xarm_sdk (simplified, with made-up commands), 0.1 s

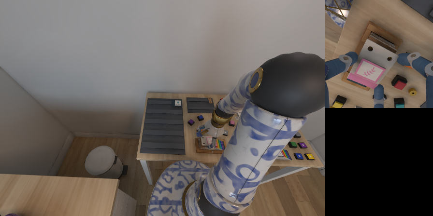R 349 -82 78, 0 0 -100, 100 -3 0, 68, tips 0 -45 147, 35 20 146, -36 21 146. Base. Camera 16 153 743, 62 1 -78, 2 -100 0
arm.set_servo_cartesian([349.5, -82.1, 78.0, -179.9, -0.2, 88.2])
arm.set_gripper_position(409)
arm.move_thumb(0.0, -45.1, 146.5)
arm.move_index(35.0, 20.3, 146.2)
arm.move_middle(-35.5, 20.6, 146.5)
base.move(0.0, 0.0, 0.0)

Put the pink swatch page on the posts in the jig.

arm.set_servo_cartesian([350.0, -81.9, 76.2, -179.9, 0.0, 88.2])
arm.set_gripper_position(320)
arm.move_thumb(0.0, -36.4, 145.0)
arm.move_index(34.3, 14.7, 145.7)
arm.move_middle(-34.8, 15.1, 146.0)
base.move(-0.2, -0.1, 0.0)
